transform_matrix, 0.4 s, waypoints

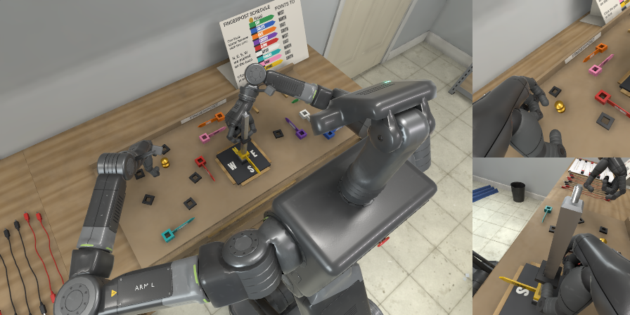R 402 -46 155, -45 2 -89, 2 100 2, 17, tips 18 24 107, 18 68 108, 6 45 63, -10 43 56, -22 42 51. L 472 243 179, -11 -29 -95, -94 34 0, 25, tips 16 -19 107, 16 -74 108, 6 -44 74, -9 -40 66, -21 -39 60. Base. Camera -76 328 1004, 43 -31 -85, -57 -82 1
right matrix: -0.894 0.018 -0.447 0.402 0.008 1.000 0.025 -0.046 0.447 0.018 -0.894 0.155; gripper: 0.017; thumb: 0.018 0.024 0.107; index: 0.018 0.068 0.108; middle: 0.006 0.045 0.063; ring: -0.010 0.043 0.056; little: -0.022 0.042 0.051
left matrix: -0.323 -0.940 -0.106 0.472 -0.895 0.340 -0.289 0.243 0.308 0.001 -0.951 0.179; gripper: 0.025; thumb: 0.016 -0.019 0.107; index: 0.016 -0.074 0.108; middle: 0.006 -0.044 0.074; ring: -0.009 -0.040 0.066; little: -0.021 -0.039 0.060
base: 0.000 0.000 0.000

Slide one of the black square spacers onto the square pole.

right matrix: -0.896 0.019 -0.443 0.402 0.009 1.000 0.025 -0.046 0.444 0.019 -0.896 0.080; gripper: 0.002; thumb: 0.019 0.034 0.103; index: 0.019 0.056 0.103; middle: 0.006 0.044 0.063; little: -0.021 0.041 0.051
left matrix: -0.323 -0.940 -0.106 0.472 -0.895 0.340 -0.290 0.243 0.308 0.001 -0.951 0.179; index: 0.016 -0.074 0.107; ring: -0.010 -0.040 0.066
